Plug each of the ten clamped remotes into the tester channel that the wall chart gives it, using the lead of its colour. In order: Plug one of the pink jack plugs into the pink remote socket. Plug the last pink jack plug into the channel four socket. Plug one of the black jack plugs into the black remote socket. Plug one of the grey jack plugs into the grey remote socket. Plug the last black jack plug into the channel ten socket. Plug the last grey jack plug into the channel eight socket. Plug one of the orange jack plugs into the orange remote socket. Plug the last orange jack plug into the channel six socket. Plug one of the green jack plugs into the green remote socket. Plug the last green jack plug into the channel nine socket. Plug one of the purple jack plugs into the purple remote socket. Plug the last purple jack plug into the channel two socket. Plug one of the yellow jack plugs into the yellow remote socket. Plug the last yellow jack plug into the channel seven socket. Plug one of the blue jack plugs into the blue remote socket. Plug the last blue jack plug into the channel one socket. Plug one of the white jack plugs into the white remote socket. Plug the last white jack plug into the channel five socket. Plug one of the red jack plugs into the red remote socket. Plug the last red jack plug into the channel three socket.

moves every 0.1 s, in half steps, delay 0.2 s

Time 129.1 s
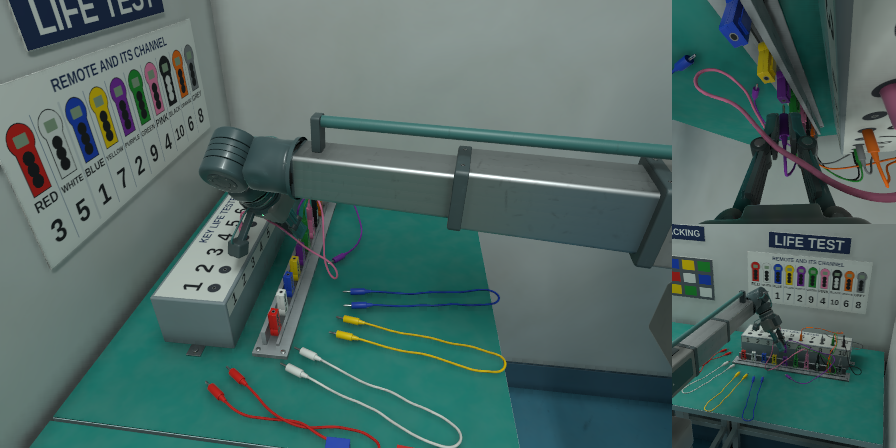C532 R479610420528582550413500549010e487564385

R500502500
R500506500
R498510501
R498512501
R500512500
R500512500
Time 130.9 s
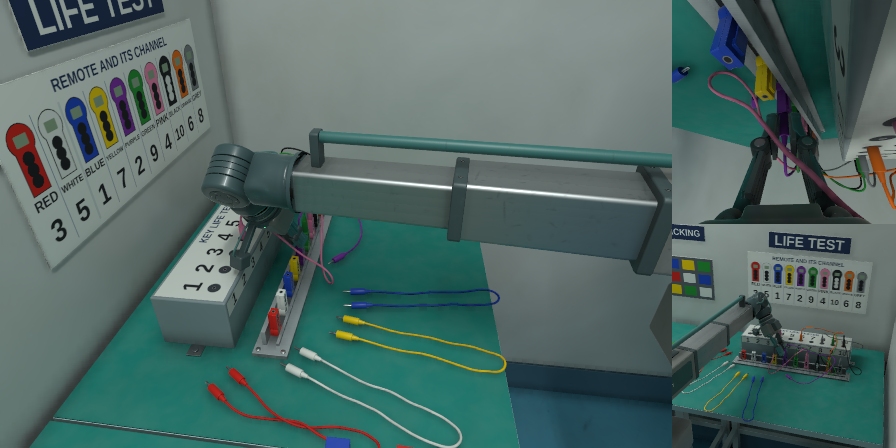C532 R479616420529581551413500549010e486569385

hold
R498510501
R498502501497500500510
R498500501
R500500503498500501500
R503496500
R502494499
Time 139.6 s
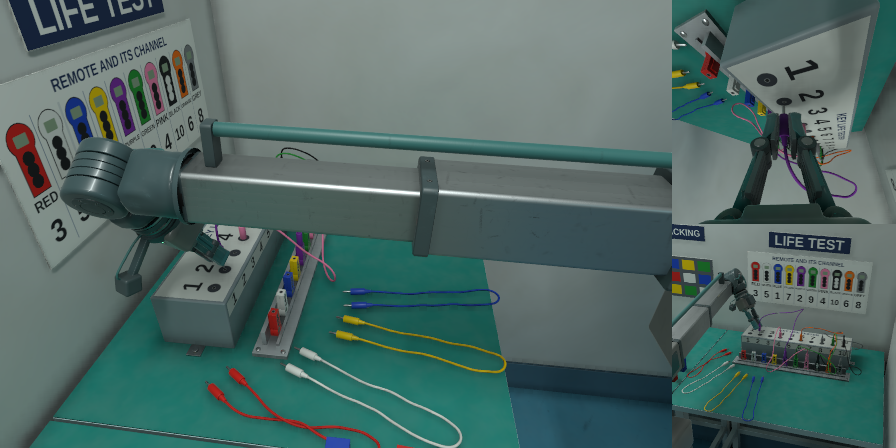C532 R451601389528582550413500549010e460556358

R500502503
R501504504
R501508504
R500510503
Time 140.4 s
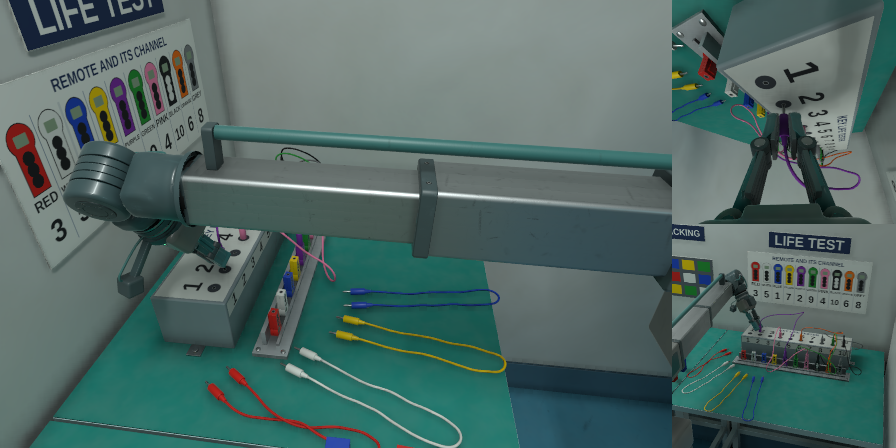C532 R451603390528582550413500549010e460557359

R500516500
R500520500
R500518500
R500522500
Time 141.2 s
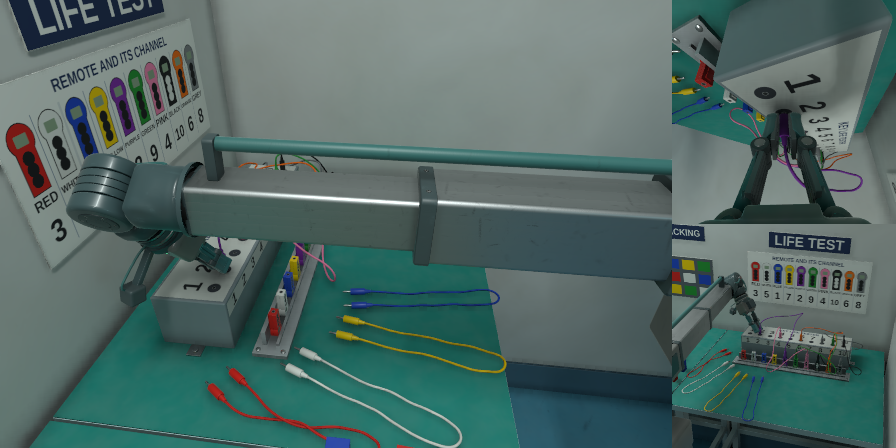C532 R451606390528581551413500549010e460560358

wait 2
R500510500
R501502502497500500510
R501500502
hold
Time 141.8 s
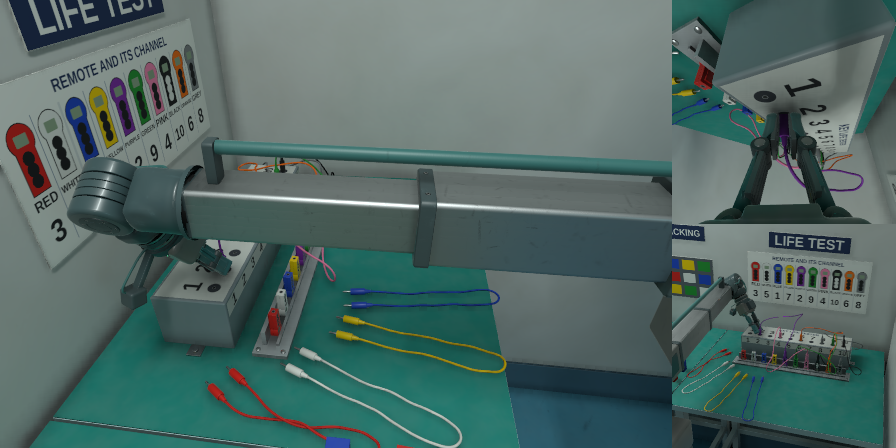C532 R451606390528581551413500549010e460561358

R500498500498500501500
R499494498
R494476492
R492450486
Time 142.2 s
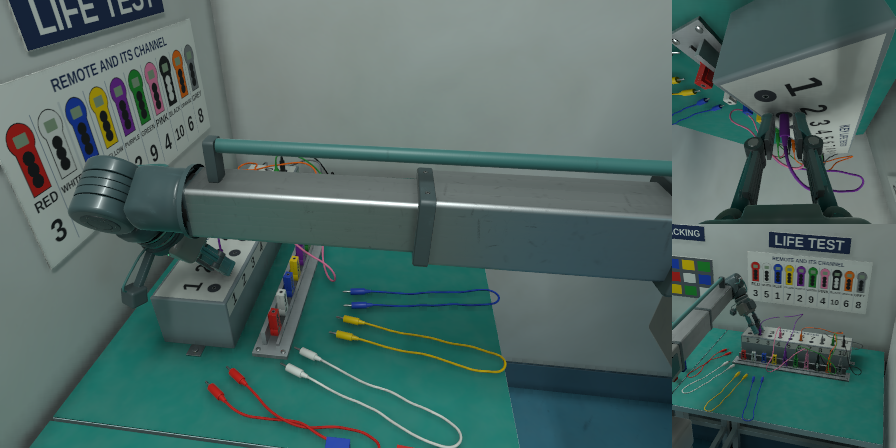C532 R451606390528582550413500549020e460561358

R495414484497502502500
R506390485492506503500
R541396491477522516500
R579418497461540528500
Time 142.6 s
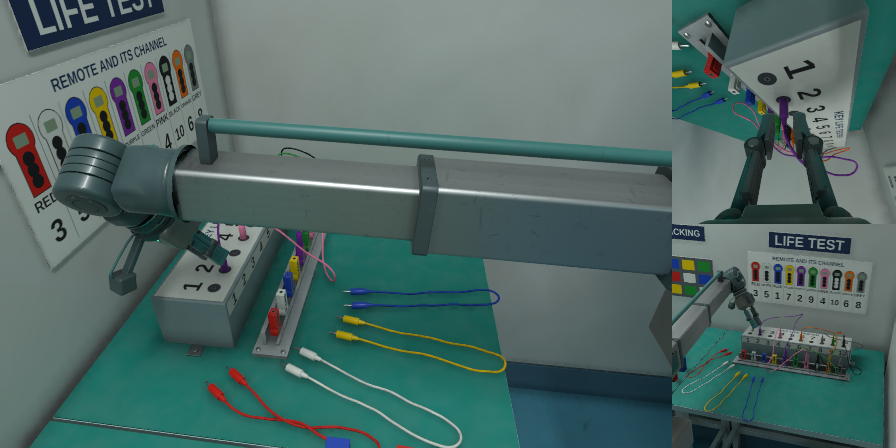C532 R450597388528582550413500549020e459554357

R612452501446554542500
R627476500441562551500
R628494499443564560500
R626500499448566566500
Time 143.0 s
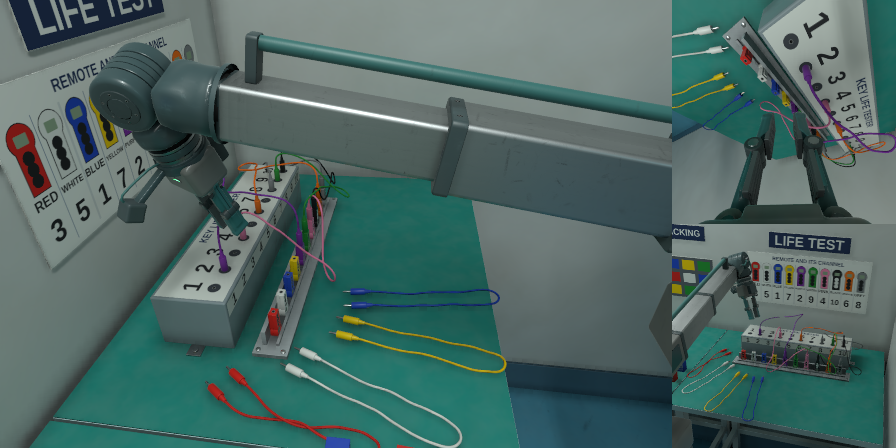C532 R463584387521595525425499567020e471536366

R622512497454566571500
R616524496459566575500
R603550493467566579500
R591574493474566581500
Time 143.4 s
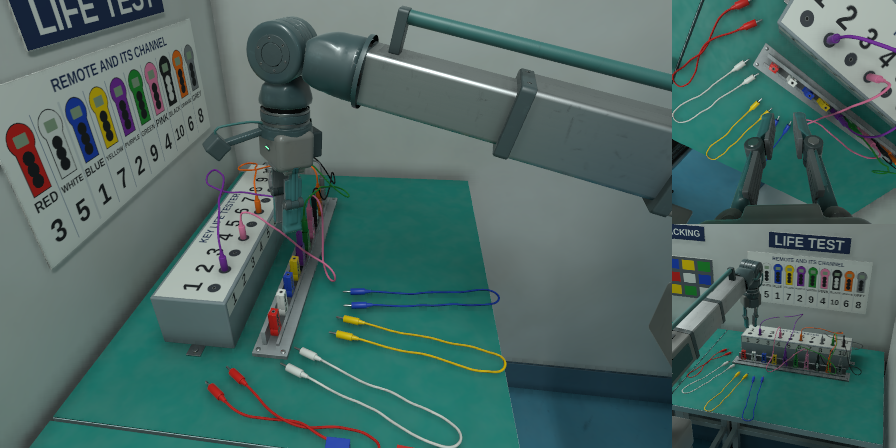C532 R484585387487599494456500590020e509533382

R572594492484564581500
R557604491493560576500
R542604492499552564500
R532594493503542553500
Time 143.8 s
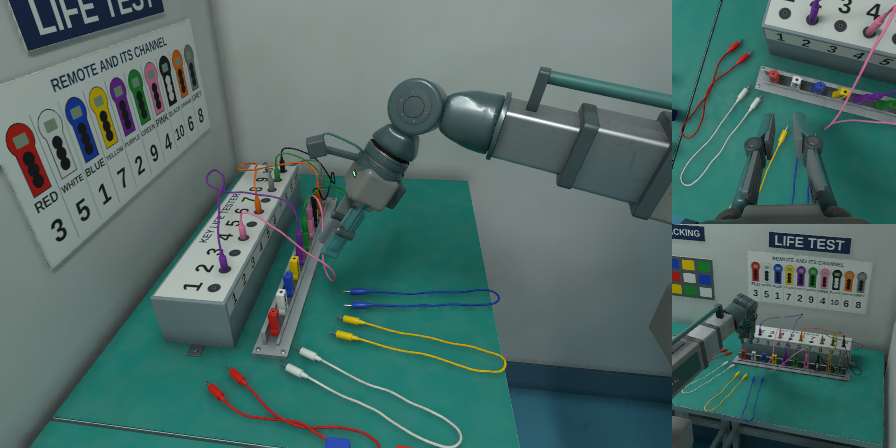C532 R498597386442581494492501600020e549550381

R522576496504530538500
R515558496505520526500
R506534498
R502518499502504506500
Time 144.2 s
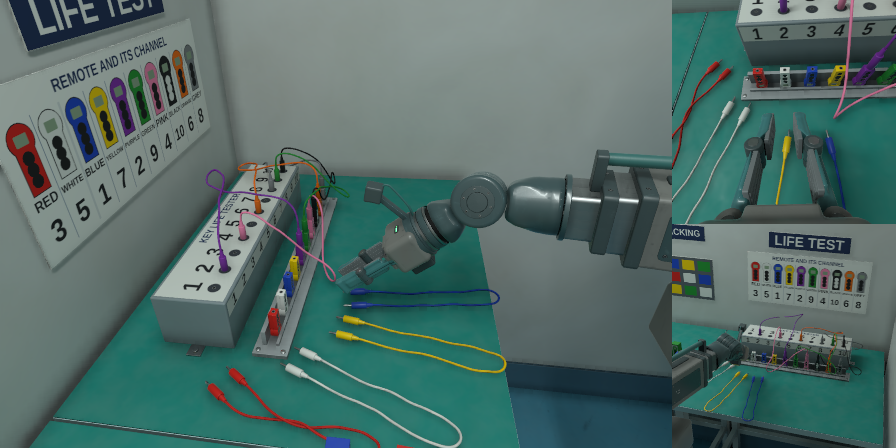C532 R503612385421561511515502599020e570574370

hold
R500502500
hold
hold
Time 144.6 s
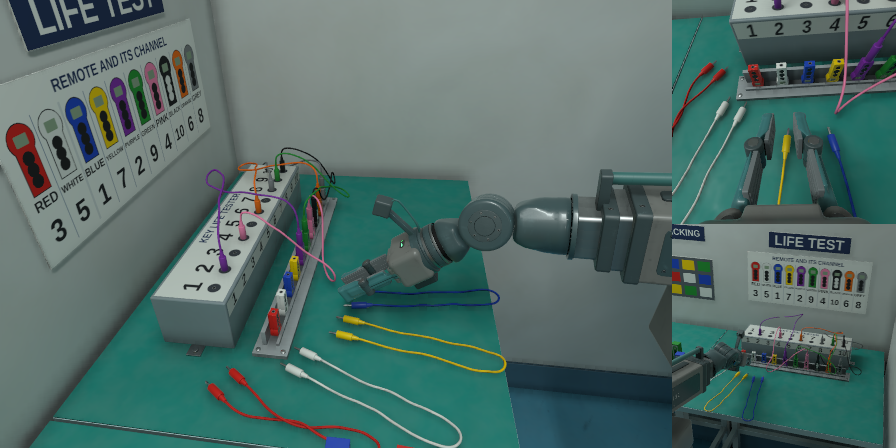C532 R504615385419557514518501598020e573579368

R506524498502502499500
R513548497
R513570497
R509572498503502500500
R504564499
R502548499
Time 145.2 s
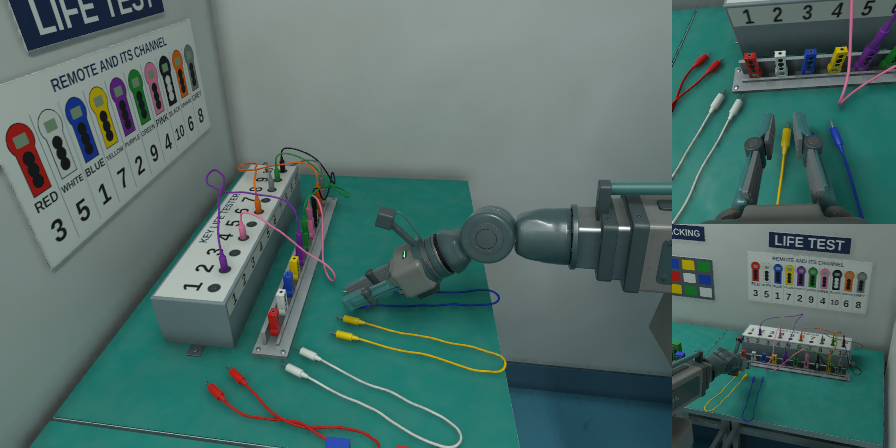C532 R505621384420557515519501598020e574584367

R502528499
hold
hold
R501502502
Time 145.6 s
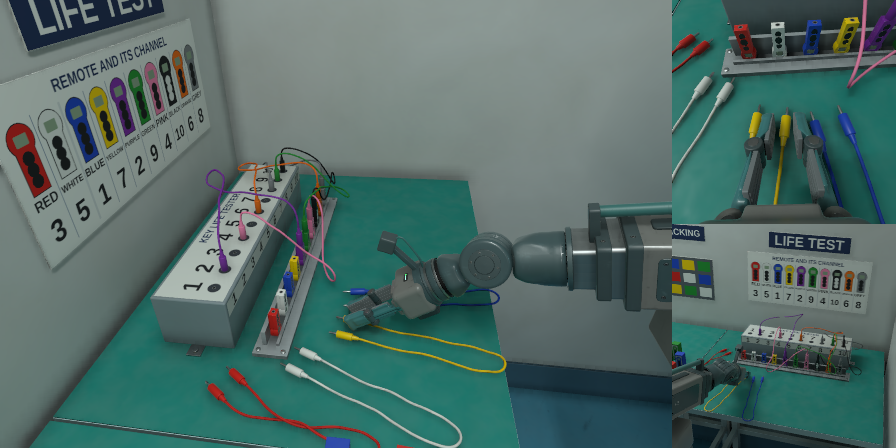C532 R506630384419557516519500598020e574591366

hold
hold
R500500500
R500500500500500500480
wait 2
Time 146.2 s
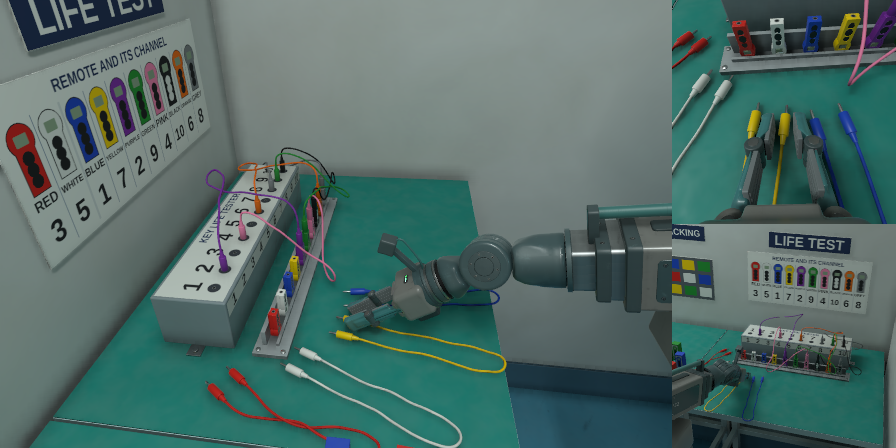C532 R506630384420557516519500598020e574592366

hold
hold
hold
hold
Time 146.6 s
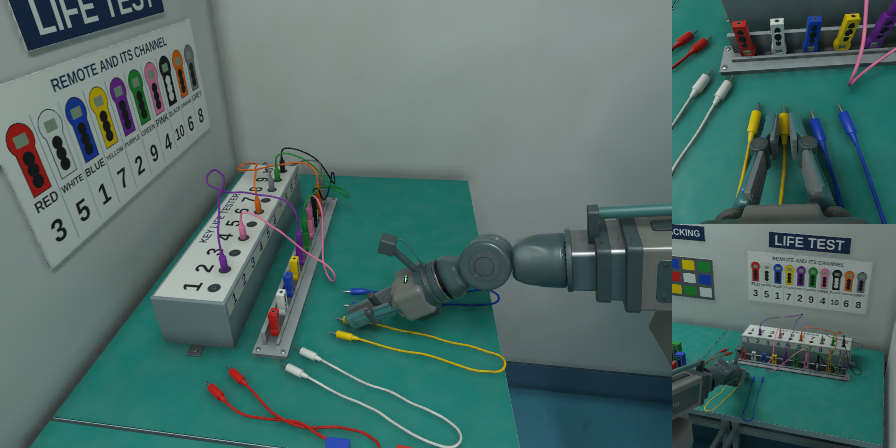C532 R506630384420557516519500598011e574592366

hold
R499488498500500497500
R497466500498500494500
R496438501497500482500
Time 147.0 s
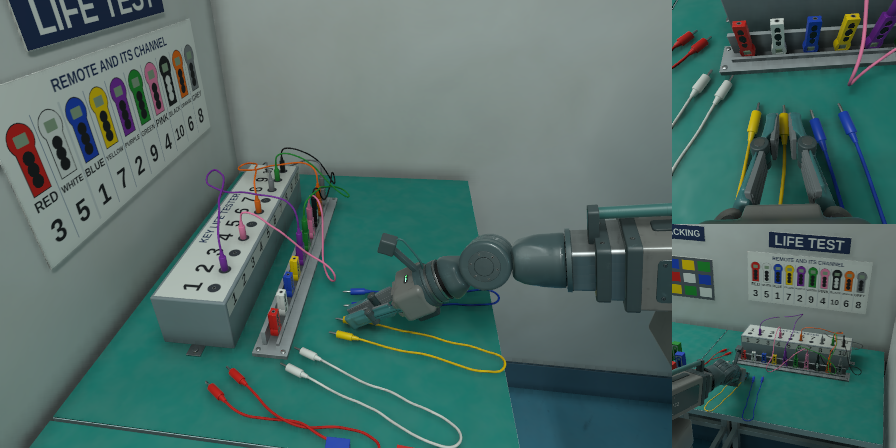C532 R506630384420557516519500598010e574592366

R492412503494500469500
R491396507492496453500
R487386513490492442500
R485382517490486435500
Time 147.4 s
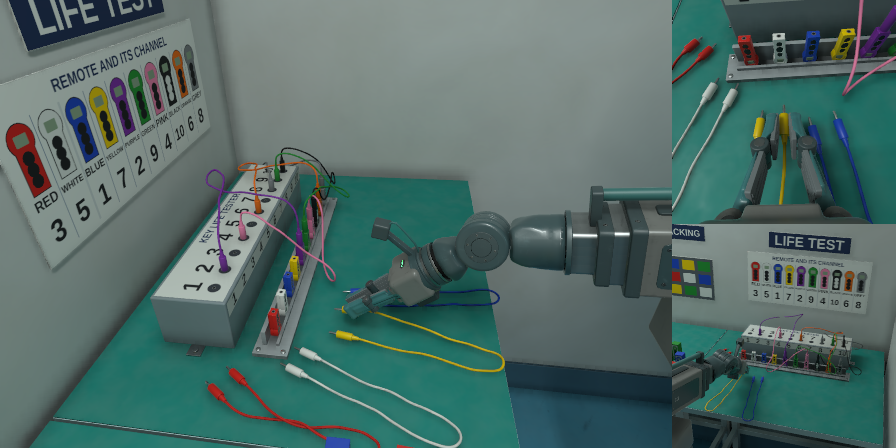C532 R505622384424564515519500598010e571582367

R481380525492472425500
R476380534496458417500
R465392550501444413500
R456408564505436412500
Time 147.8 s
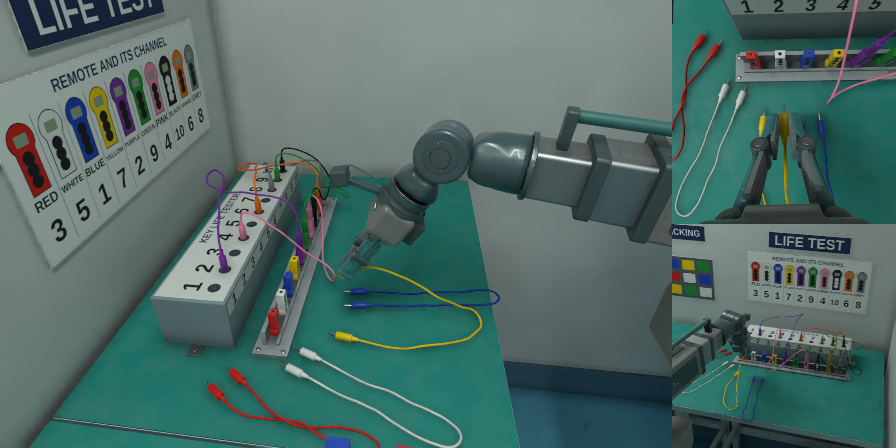C532 R503604387450587507512499599010e554557374

R444432571513432416500
R432454576520428418500
R422472573528426425500
R417488569534422430500
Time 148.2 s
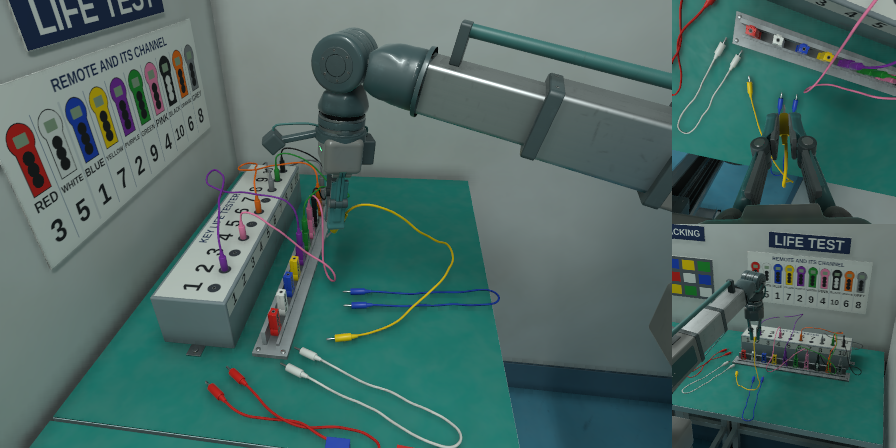C532 R497587396496600501478499598010e522536387

R416514552539418439500
R421542536542416450500
R443578514534416466500
R467602500522420483500
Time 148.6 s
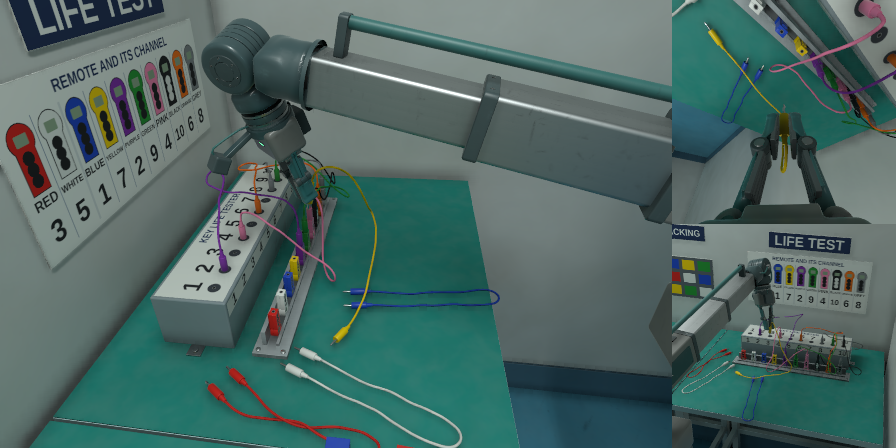C532 R485584408530592524439499579010e491536386

R491610495508432494500
R499604496502448499500
R500584497500468500500
R499562496
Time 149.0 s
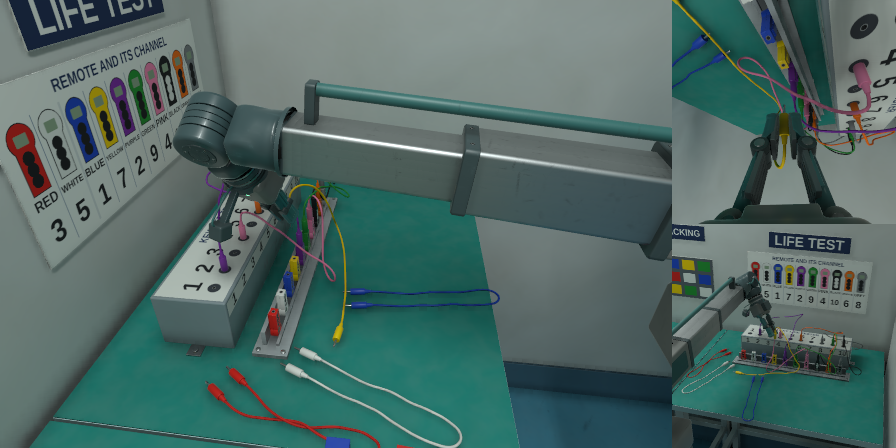C532 R477598409527582551411501546010e486553374

R500538497
hold
R500508500
hold
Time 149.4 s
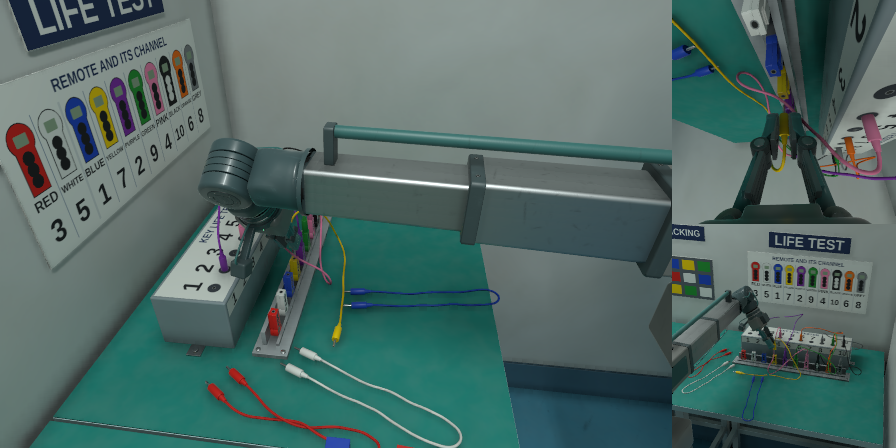C532 R477609409519582554406501533010e491563372

hold
hold
R500504500
R499506498
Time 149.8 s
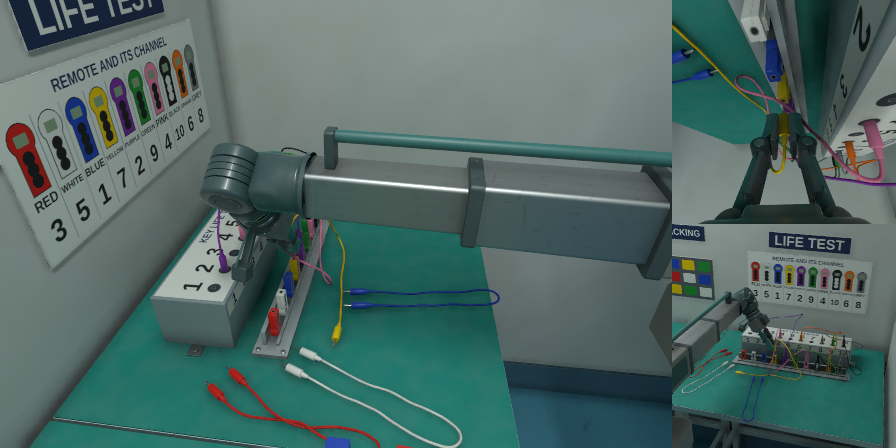C532 R477610409519582554406500533010e491564372

R497508492
R495504484
R492502476
R492500473
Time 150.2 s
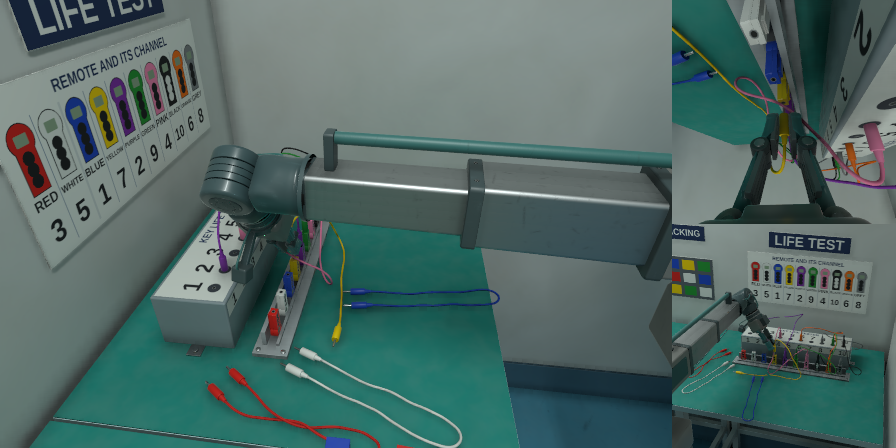C532 R477611408519582554406501533010e491565372

hold
R498500494
R503500508
R506498518
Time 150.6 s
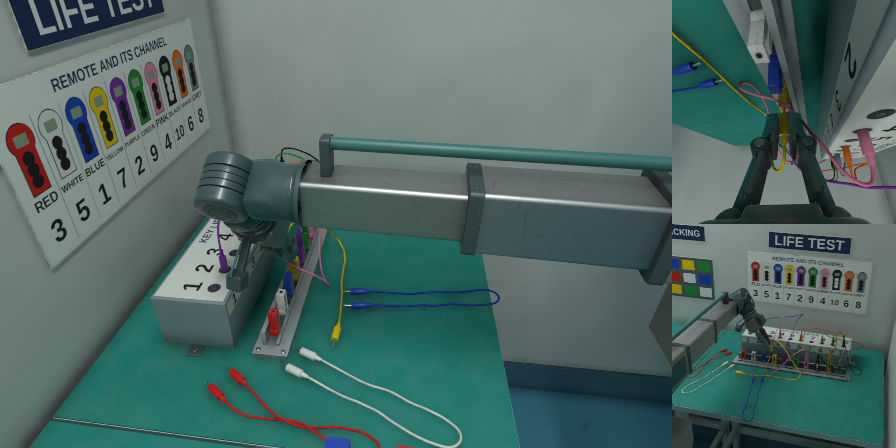C532 R476611404519582554406501533010e490565369

R508498524
R508498524
R505500516
hold
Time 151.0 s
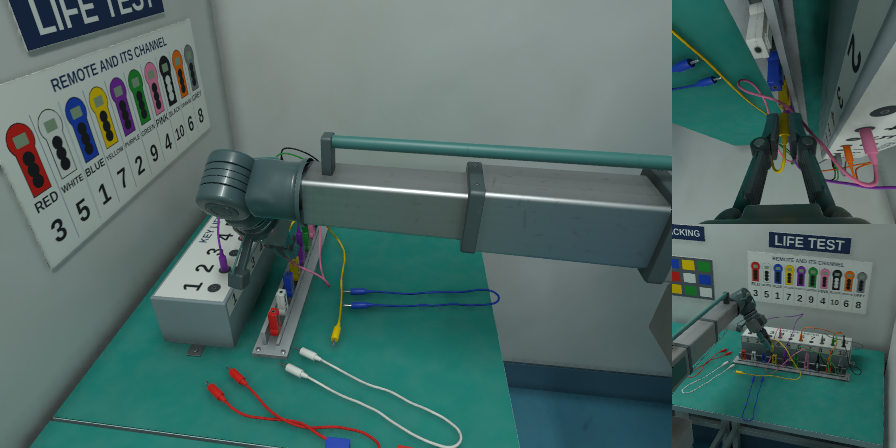C532 R477611406519582554406501533010e490565370

hold
hold
hold
hold
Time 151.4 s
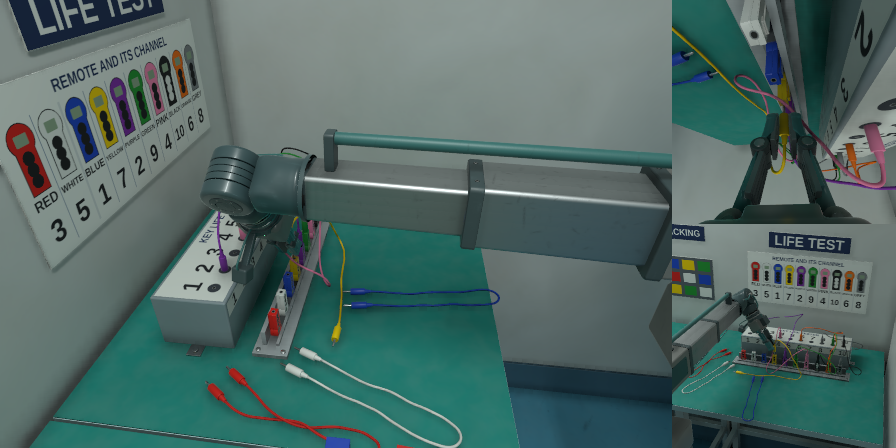C532 R477611409519582554406500533010e491565372

R501500502
hold
R502504503
R501510502
R500512500
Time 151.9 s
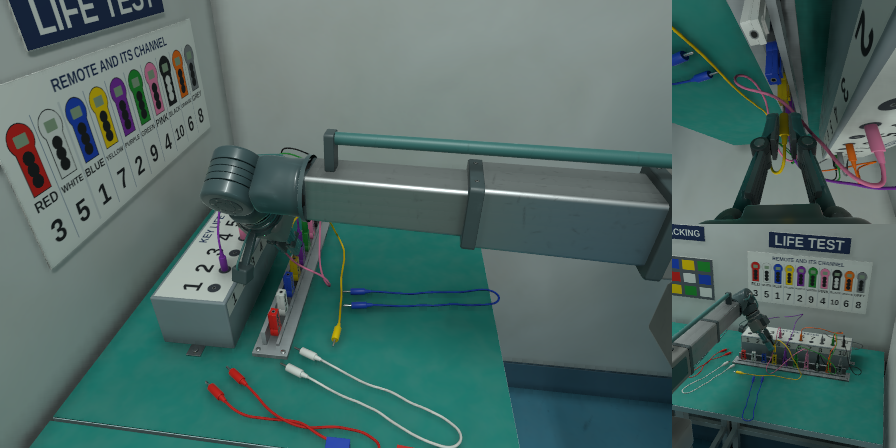C532 R478611409519582554406501533010e491565372

R500514500
R500514500
R500516500
R500518500
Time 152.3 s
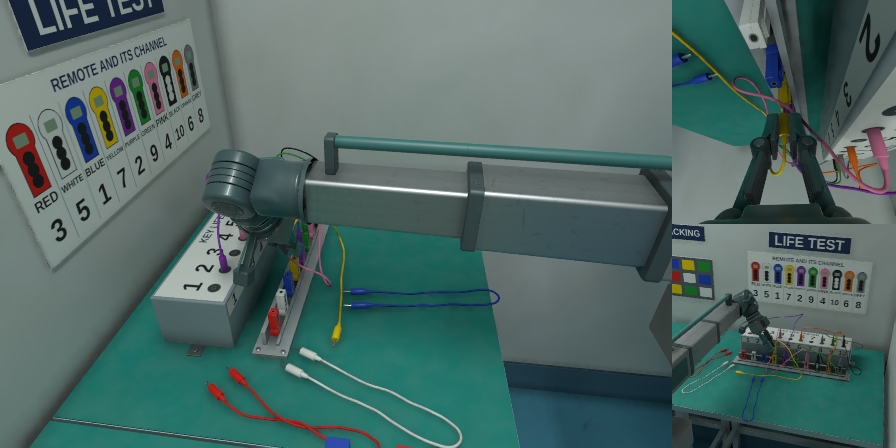C532 R478613409519582554406501533010e491566372

R500518500
R500520500
R500522500
R500526500
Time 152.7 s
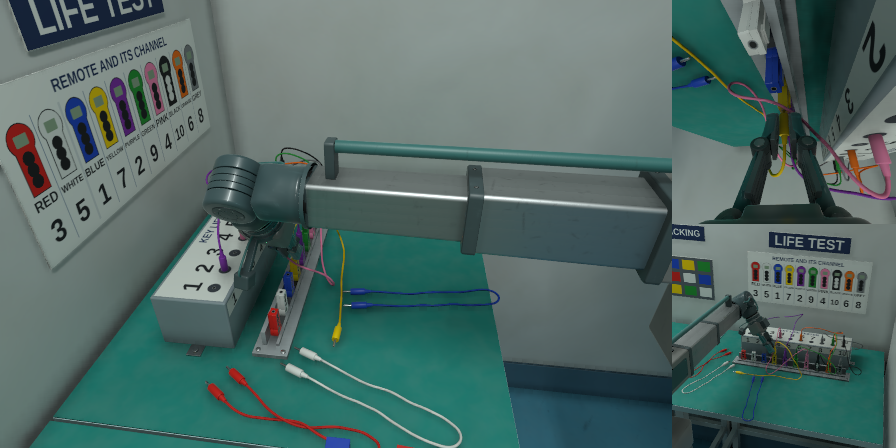C532 R478614409519581555406500533010e491568372

R500526500
hold
hold
R500518500
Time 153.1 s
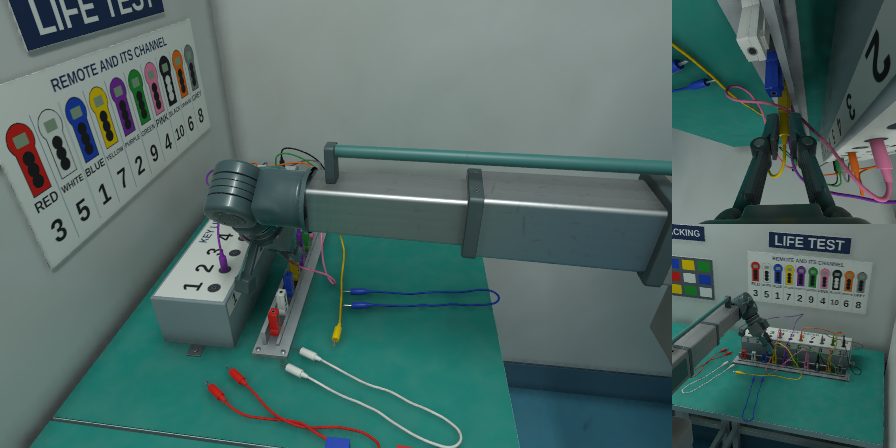C532 R478615409519581555406500533010e491569372

hold
R500516500
R500508500
R500502500496500501510
R500500500
hold
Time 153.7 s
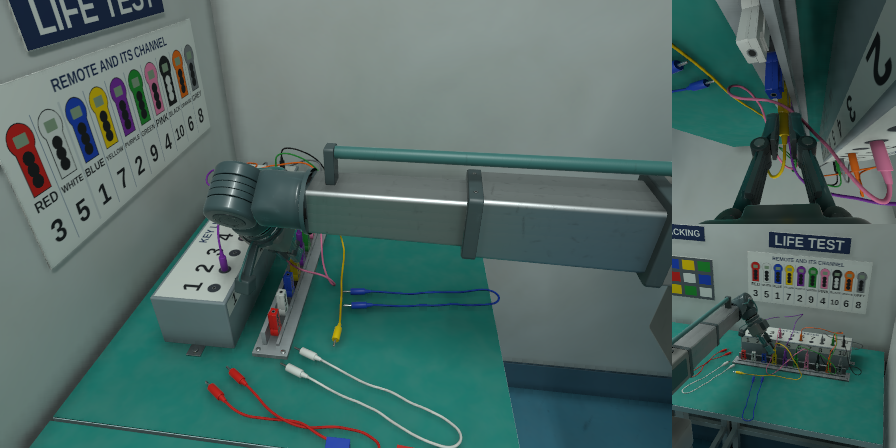C532 R478615409519581555406500533010e491569372

R501498502
R500494500
R497474492
R496446485
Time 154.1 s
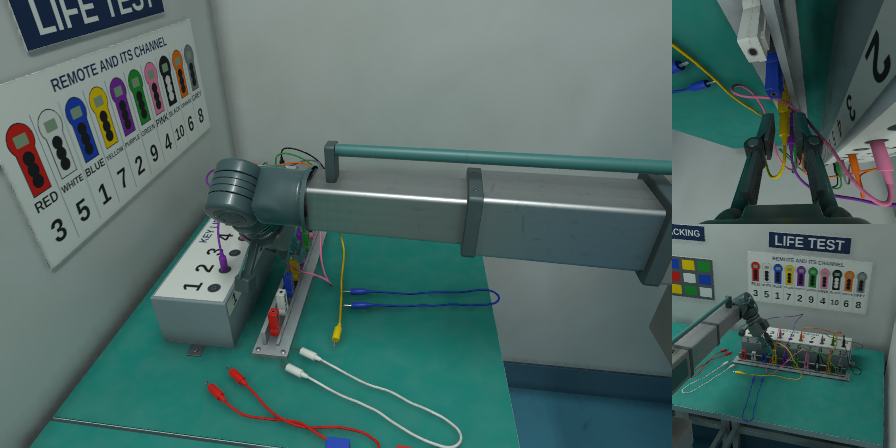C532 R478615409519582554405500533020e491569372

R495410481
R498384481496500501500
R512372483478500507500
R531380481455500514500
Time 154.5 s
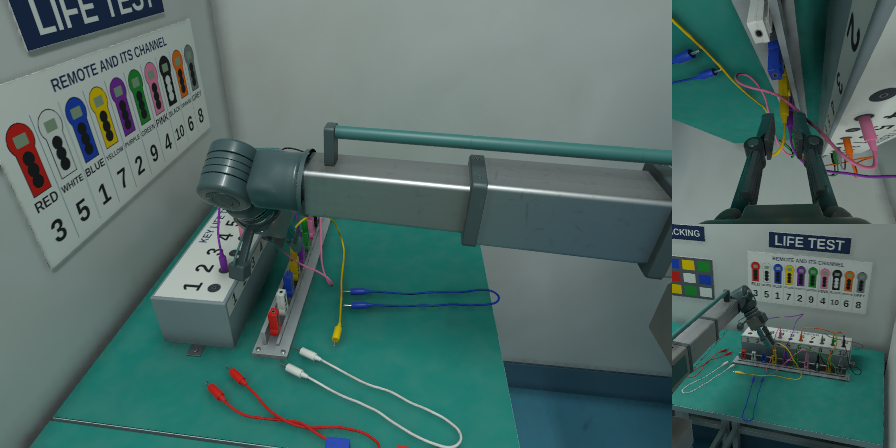C532 R477606406519582554405500533021e491562371

R559414469432498523500
R581454455414496529500
R594488448403496532500
R594510448399496533500
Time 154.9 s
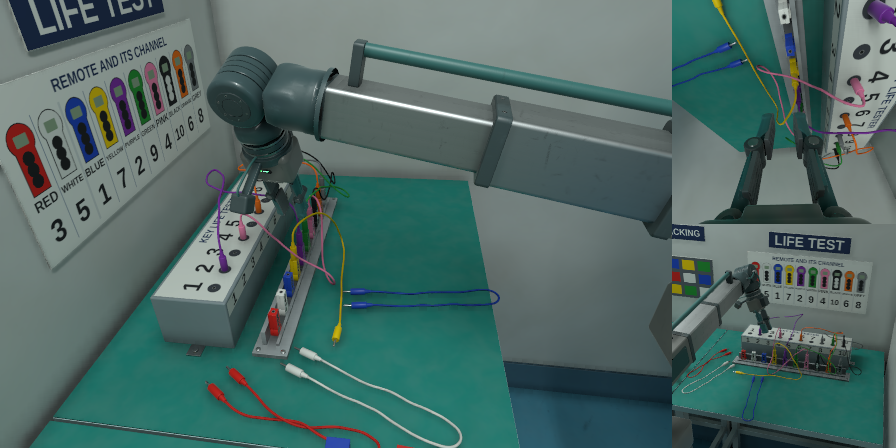C532 R483588403511594531405501532021e497540376

R581536455398496531500
R567562463398496531500
R549588475399498530500
R535602486405498528500
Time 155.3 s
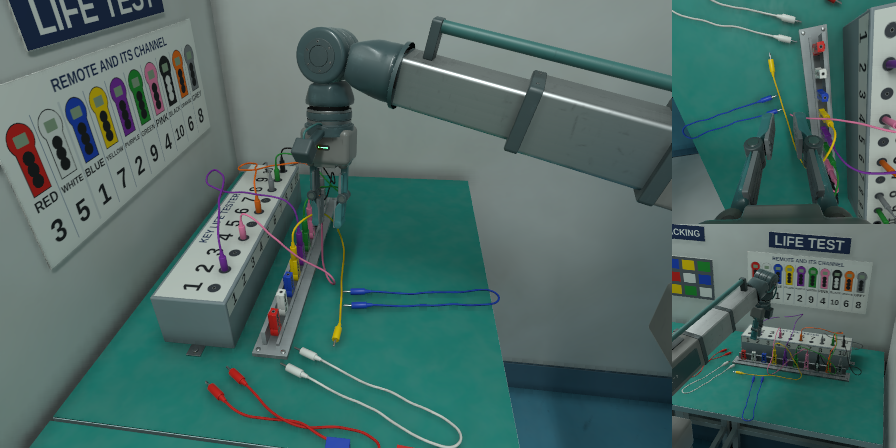C532 R497590394493597476404501529021e521538395

R522600493420498524500
R516592495435498520500
R510572497453500514500
R508554497469500509500
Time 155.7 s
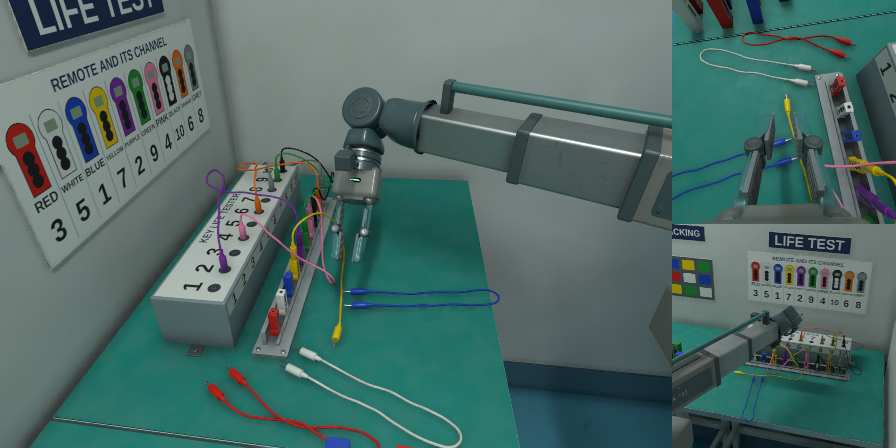C532 R503606392481570432404500527021e534563415

R504532499
hold
hold
R500502500500500500500
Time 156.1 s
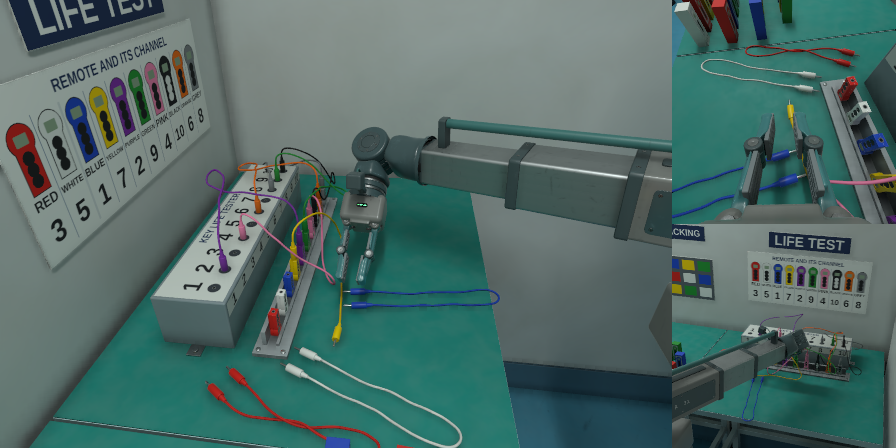C532 R504614391477556420404500527020e537580422

hold
hold
R493504488500498500500
R484512469500496500500
R472528451502492499500
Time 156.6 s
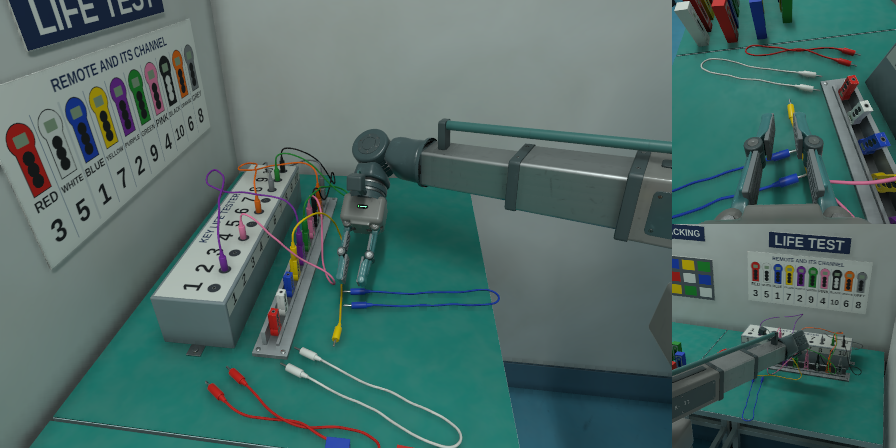C532 R504614391477556420404500527020e537581422

R465546439502488499500
R468560446503488500500
R479568463503490500500
R491560482
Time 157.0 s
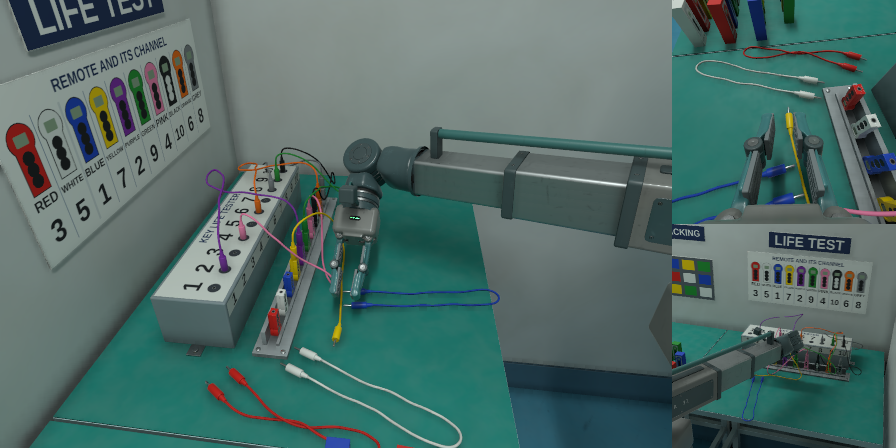C532 R501618385481556420403500524021e532584417

R497550492
R499532498
hold
hold
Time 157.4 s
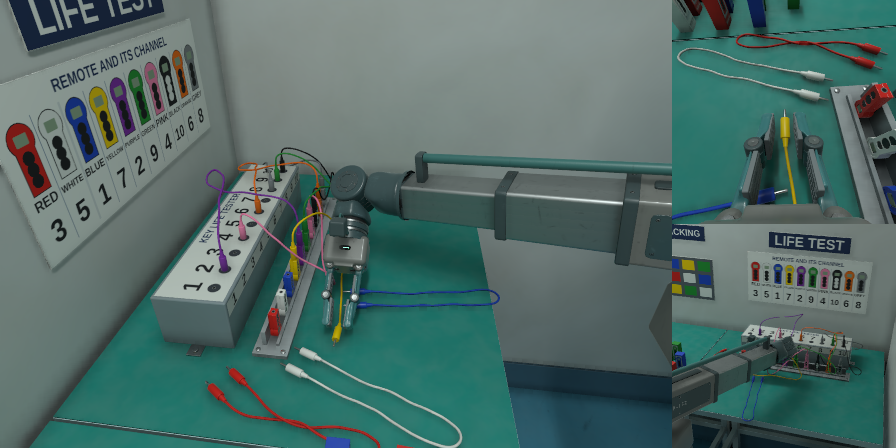C532 R498628380484557419402500519020e528592413

R500502500
hold
hold
R500500500500500500479
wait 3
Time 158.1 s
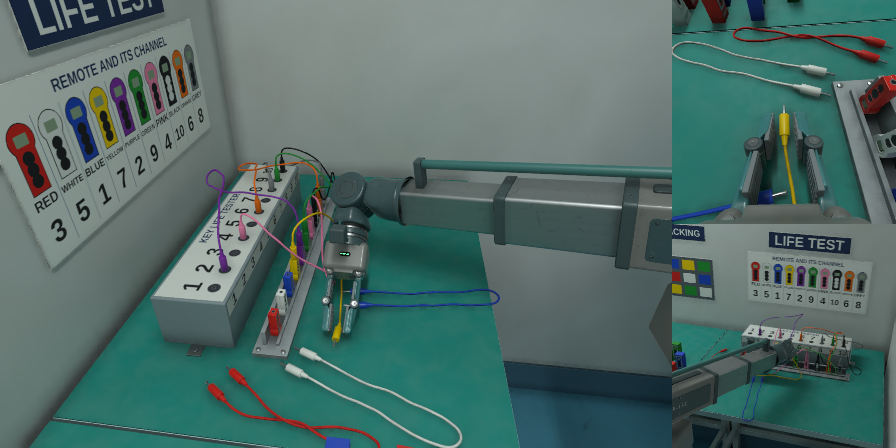C532 R498630380484557420402500519021e528594413

hold
hold
hold
hold
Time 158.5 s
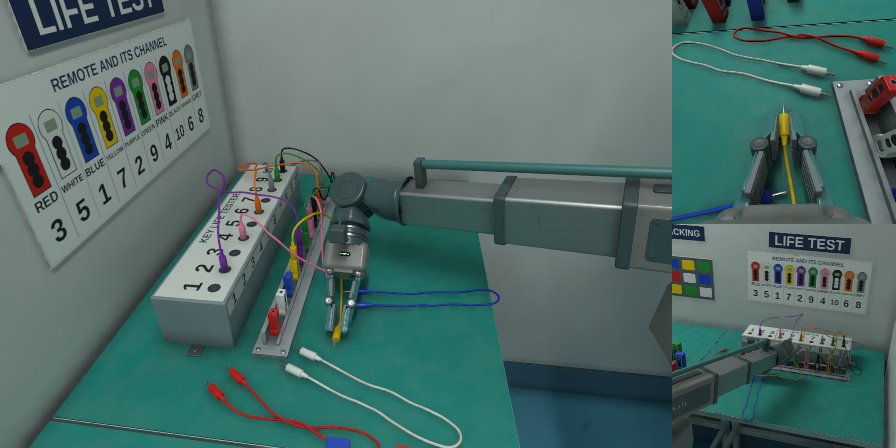C532 R498630380484557420402500519011e528594413

R500494500
R500472500503500498500
R499444498509500498500
R497410500519500495500
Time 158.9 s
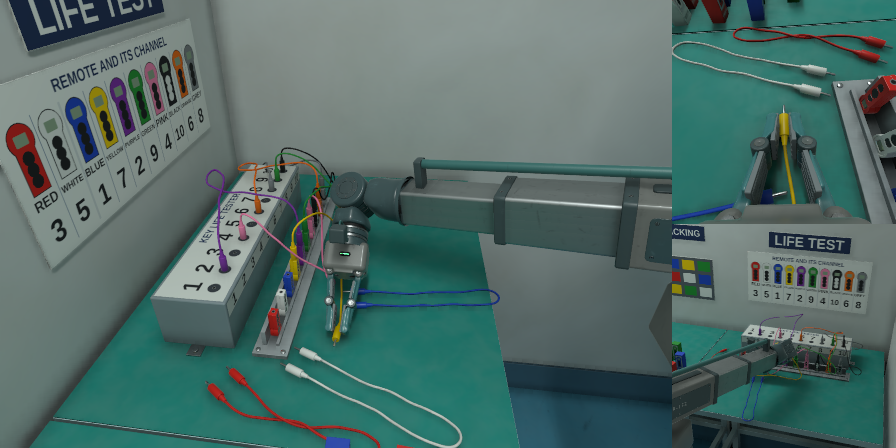C532 R498630380484557420402500519010e528594413

R497382500531500494500
R494358502544500491500
R491346507554498491500
R482342516561488491500
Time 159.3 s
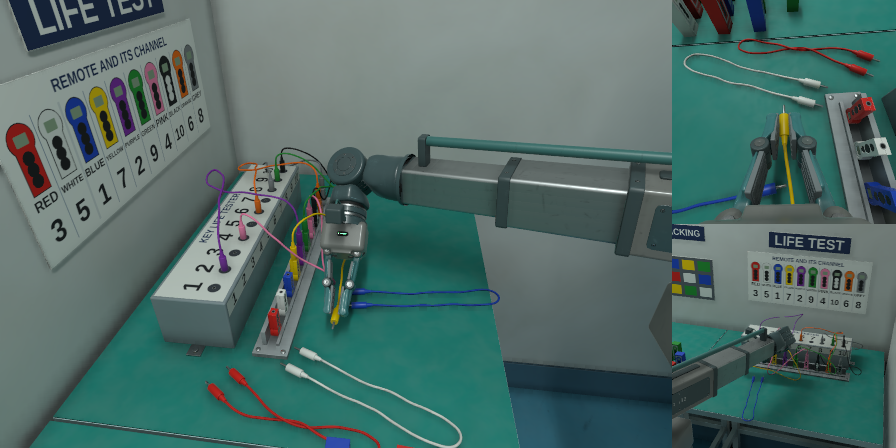C532 R498618380485565425402500519010e527580410

R470352533569476492500
R453378567578464493500
R436410597586454497500
R428442619590446501500
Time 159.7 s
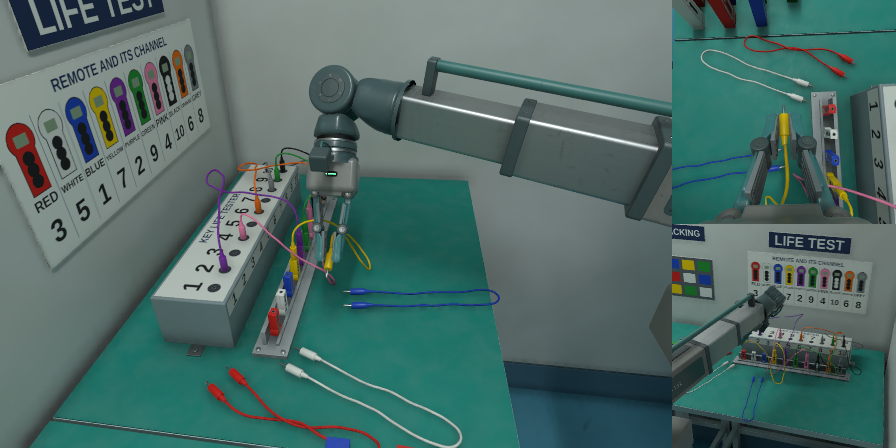C532 R495593382492586450401499514010e522547400

R427462628590440508500
R431478632589436517500
R434488637585432525500
R439496646577430531500
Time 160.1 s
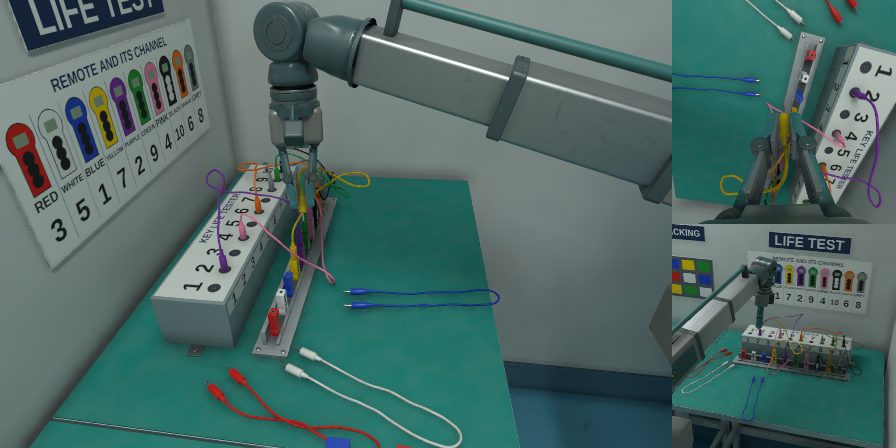C532 R485580399500600495401499486010e507529393

R439502653567428534500
R442510657550432532500
R445524651534436524500
R454556627517446515500
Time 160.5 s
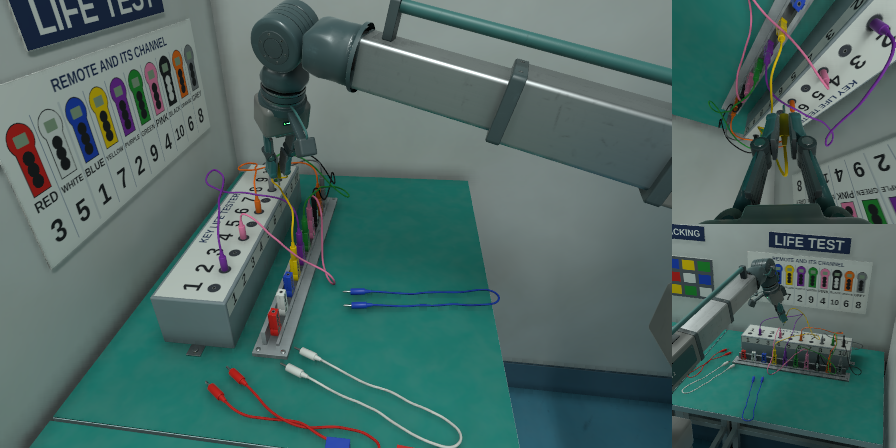C532 R474579422478591535414499449010e509532393

R467586594508454507500
R480602556502466503500
R491596527501476502500
R499576511
